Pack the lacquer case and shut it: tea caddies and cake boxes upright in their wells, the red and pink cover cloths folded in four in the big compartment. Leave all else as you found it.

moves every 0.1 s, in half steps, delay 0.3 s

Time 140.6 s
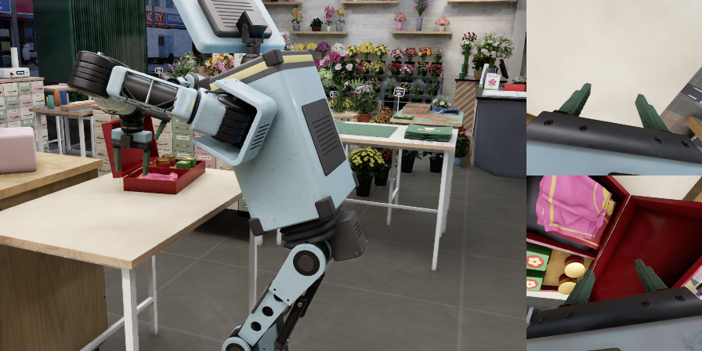C515 R388587733456590504425466443072e481553761 L399597629495600502598505480080e399521554

R495474507520472503500 L504500478498500496500
R492472507518472504500
R492472507518472504500
R489468506519472506500
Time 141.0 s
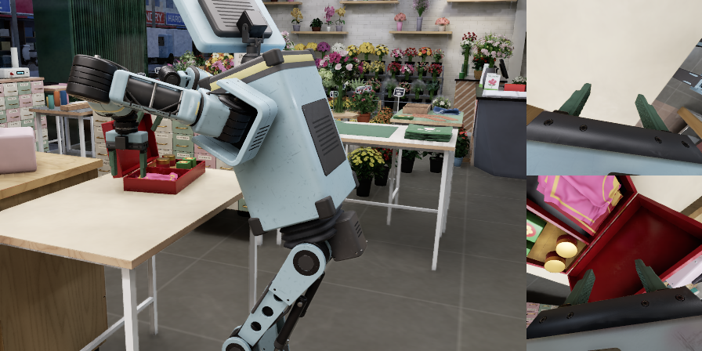C515 R387580734452587508441474423072e481549761 L400596617500600501598500480080e402523543

R484460509521472505500
R474450512522472502500
R463442515520472503500
R457440517519476501500
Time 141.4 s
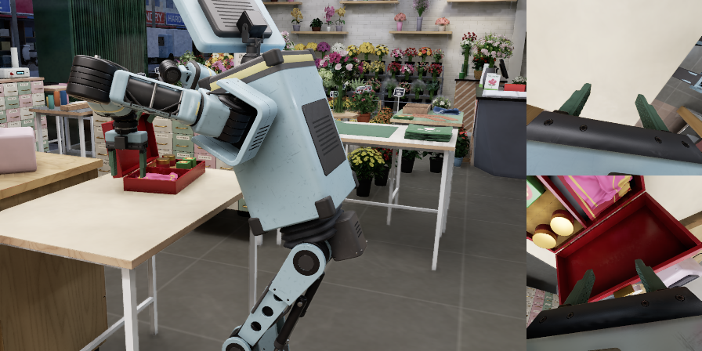C515 R384571736447584510463487408072e481546761 L400596617500600500598500480080e402523543

R463450515514484501500
R475466509510490501500
R488484504505494502500
hold
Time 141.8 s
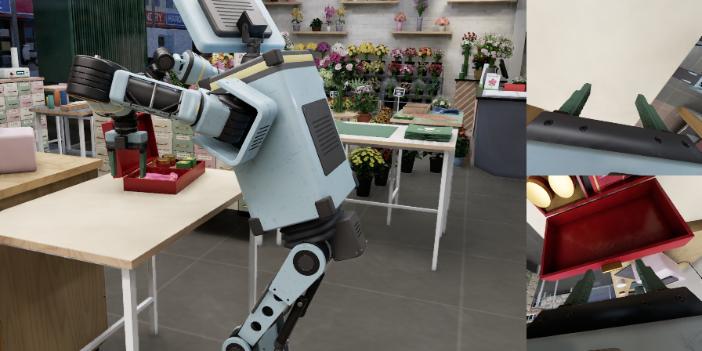C515 R375560739444582511478499402072e475540757 L400596617500600500598500480080e402523543

hold
R495512507
R488526516
R480540518
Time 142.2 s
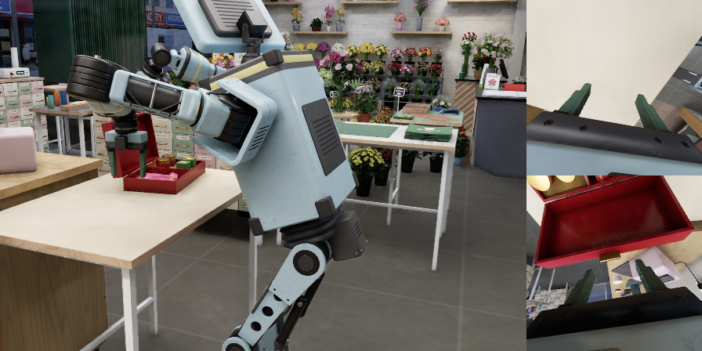C515 R374559740444582512480500402072e474539756 L400596618500600500598500480080e402523543

R474544514498500501500
R475540509
R481530506
R489514501
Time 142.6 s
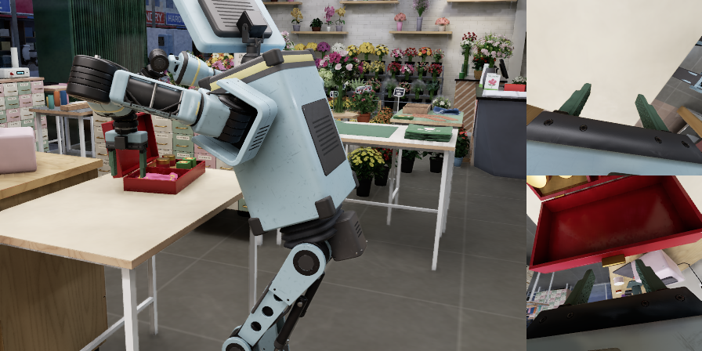C515 R370567743444582511480500402072e473542755 L400596618500600500598500480080e402523543

hold
R500500500
R501500502500500500473
hold
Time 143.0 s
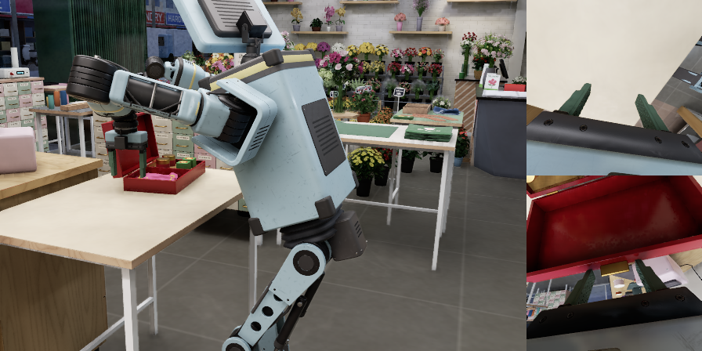C515 R368570743443582511480500402072e471544754 L400596617500600500598500480080e402523543

hold
hold
R501500502500500500497
hold
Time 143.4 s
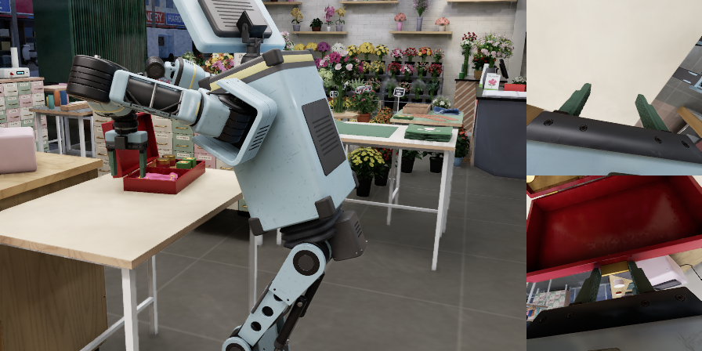C515 R368570743443582511480499402047e471544754 L400596617500600500598500480080e402523543

R503500501
R515496499
R534494495e521492518
R559492491500500496500e538490527
R579492487e550496534
R590500486500500496500e558502537
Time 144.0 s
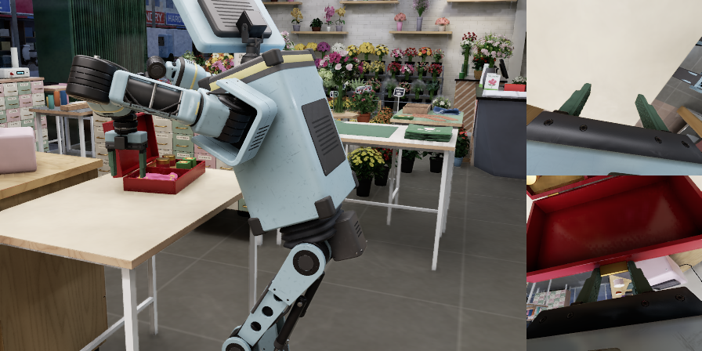C515 R371569743443581511480500402048e474544756 L400596617500600500598500480080e402523543

R594508485500500496500e566504537
R593518486499500494500
R591526487499500494500
R588536486499500494500
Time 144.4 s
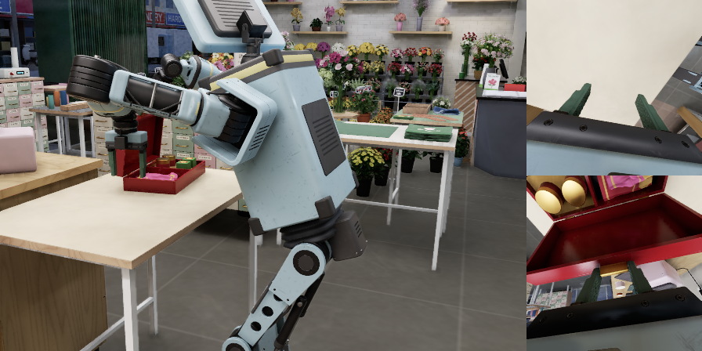C515 R389569739445583511480500402048e486544764 L400596617500600500598500480080e402523543

R585544488499500494508
R579552491499500494506
R573558492
R567566493500502496500
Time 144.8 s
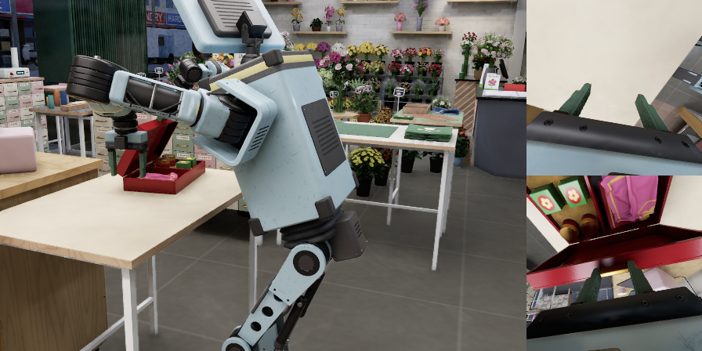C515 R408576734448585510480500402048e500547769 L400596617500600501598500480080e402523543

R561574492
R553580494500500496500
R546582496499500494500e539516504
R533578498
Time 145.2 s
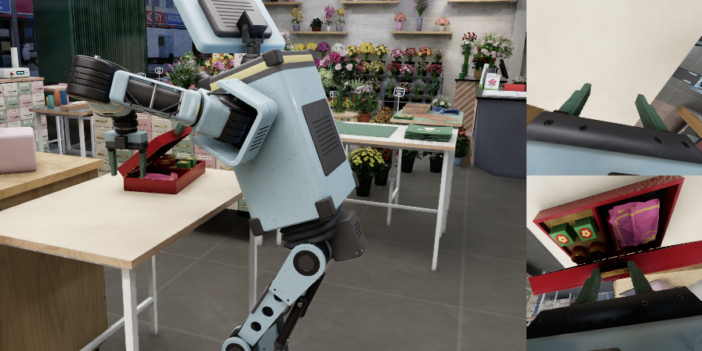C515 R423589731449586510480499402048e512551772 L400596617500600501598500480080e402523543

R524570498500500496508
R516558500500500496506
R509546500
R504538500500500500508
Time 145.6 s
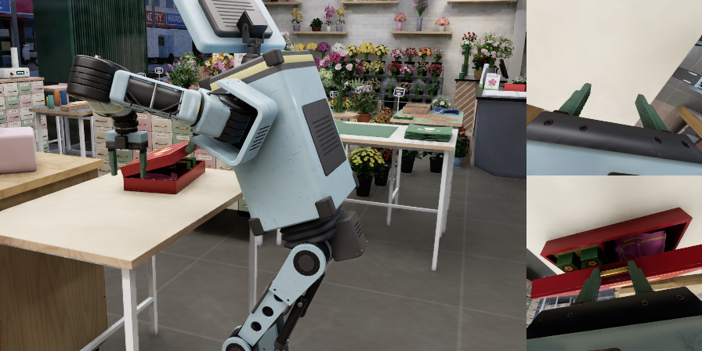C515 R433607730453588509480500402048e518555772 L400596617500600500598500480080e402523543

R503532501
R499518503499500498506
hold
R496500502
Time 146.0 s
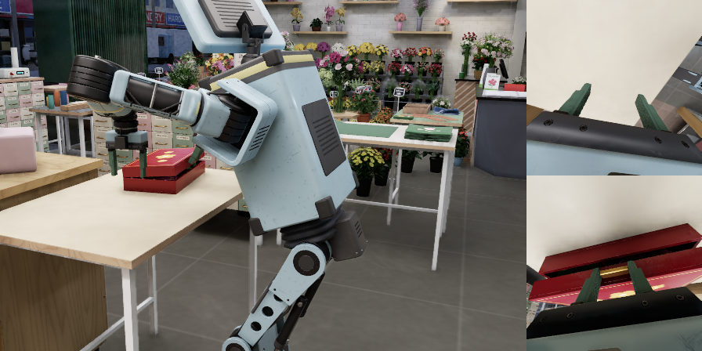C515 R434614730453588509480499402047e520558772 L400596617500600500598500480080e402523543

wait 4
R497502504503500501500
R496504505
R497506504
R497506504
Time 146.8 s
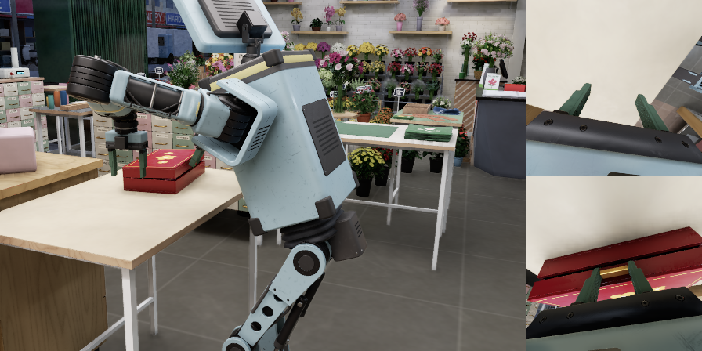C515 R434614730454588509480499402047e520559772 L400596617500600500598500480080e402523543

R497506504
R497506504
R497508504
R497508504
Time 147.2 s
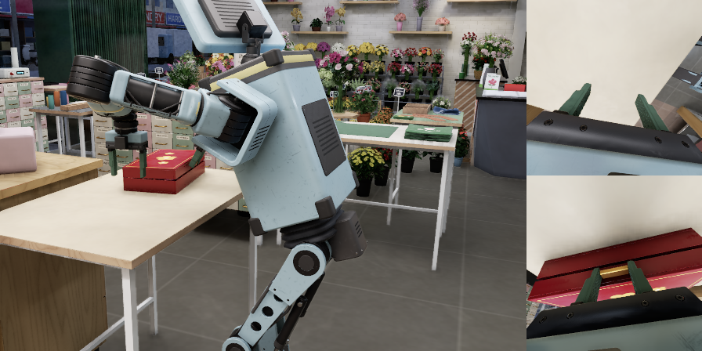C515 R434616730453588509480500402048e520559772 L400596617500600500598500480080e402523543

R497506504
R497508504
R497510504
R499500503
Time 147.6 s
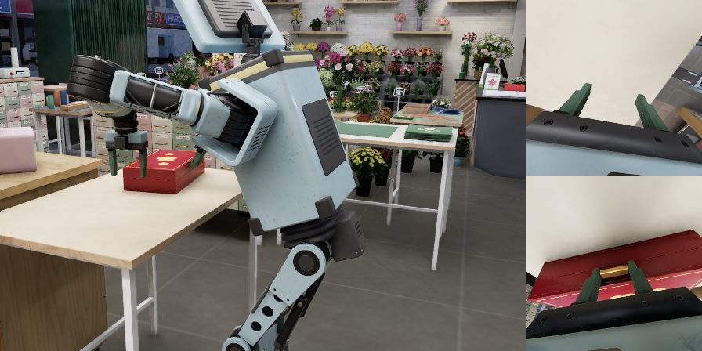C515 R434617730453588509480500402048e520560772 L400596617500600500598500480080e402523543

hold
hold
hold
hold
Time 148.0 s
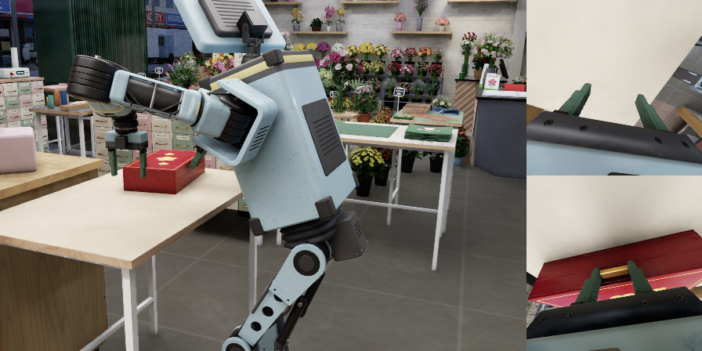C515 R434617730453588509480500402048e520560772 L400597617500600500598500480080e402523543

hold
R497500504500500500521
hold
hold
hold
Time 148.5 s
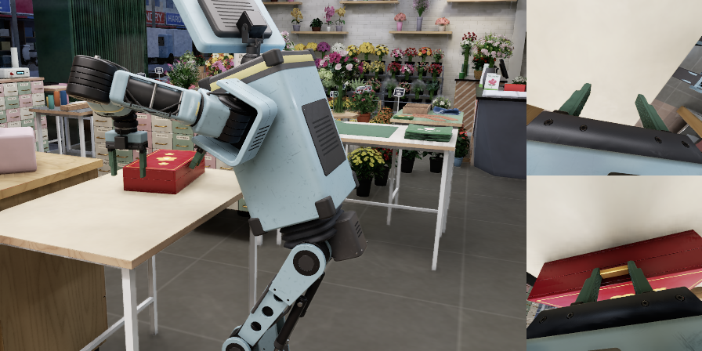C515 R434617730453588509480500402047e520560772 L400596617500600500598500480080e402523543

R497496499499500498500
R497484499501500497500
R500466500499500494500
R508440498498500488500
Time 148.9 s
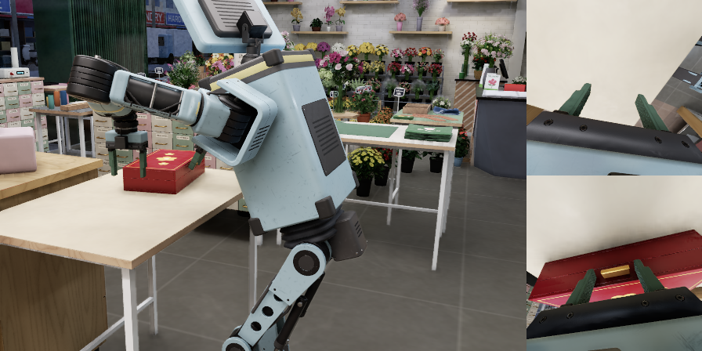C515 R435617730454588509480500402068e520559772 L400596618500600500598500480080e402523543

R519424497497500481500
R524420494496500480500
R524428494496500480500
R518450495498500483500
